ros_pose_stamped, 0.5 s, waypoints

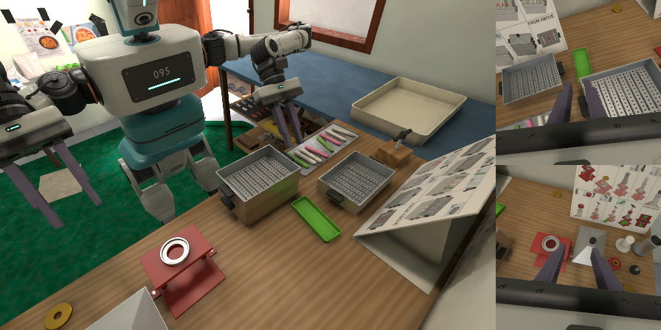R 449 -315 271, 66 7 -74, 11 -99 0, 52. L 490 194 175, 64 -14 -75, -21 -98 0, 25. Base. Camera 837 -248 600, -58 45 -68, 64 77 -3
right_pose: {position: {x: 0.4494, y: -0.3154, z: 0.2715}, orientation: {x: -0.932, y: -0.048, z: -0.357, w: 0.021}}
right_gripper: {position: 0.0517}
left_pose: {position: {x: 0.4900, y: 0.1936, z: 0.1748}, orientation: {x: 0.931, y: -0.100, z: 0.349, w: 0.038}}
left_gripper: {position: 0.0246}
base: {forward: 0.0000, left: 0.0000, turn_left: 0.000}

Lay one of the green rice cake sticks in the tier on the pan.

right_pose: {position: {x: 0.4492, y: -0.3152, z: 0.2715}, orientation: {x: -0.933, y: -0.048, z: -0.357, w: 0.020}}
left_pose: {position: {x: 0.5147, y: 0.3633, z: 0.1052}, orientation: {x: 0.927, y: -0.152, z: 0.340, w: 0.054}}
base: {forward: -0.0001, left: 0.0000, turn_left: 0.000}
